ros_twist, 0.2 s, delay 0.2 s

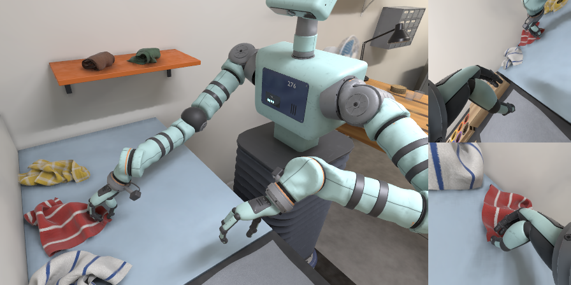R 682 -91 811, 2 -1 -100, 95 -31 2, 12, tips 14 30 102, 17 53 104, 4 56 104. L 461 241 936, 24 -7 -97, -94 25 -25, 52, tips 12 -7 105, 18 -71 106, 4 -72 105. Base. Camera 729 511 1414, -49 -69 -53, -82 56 3

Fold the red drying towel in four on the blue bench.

right_twist: {linear: {x: 0.000, y: 0.000, z: 0.000}, angular: {x: 0.00, y: 0.00, z: 0.00}}
right_gripper: {position: 0.005}
right_thumb: {thumb_x: 0.000, thumb_y: 0.000, thumb_z: 0.000}
right_index: {index_x: 0.000, index_y: 0.000, index_z: 0.000}
right_middle: {middle_x: 0.000, middle_y: -0.012, middle_z: 0.000}
left_twist: {linear: {x: 0.000, y: 0.000, z: 0.000}, angular: {x: 0.00, y: 0.00, z: 0.00}}
left_gripper: {position: 0.052}
left_thumb: {thumb_x: 0.000, thumb_y: 0.000, thumb_z: 0.000}
left_index: {index_x: 0.000, index_y: 0.000, index_z: 0.000}
left_middle: {middle_x: 0.000, middle_y: 0.000, middle_z: 0.000}
cmd_vel: {linear: {x: 0.000, y: 0.000}, angular: {z: 0.00}}
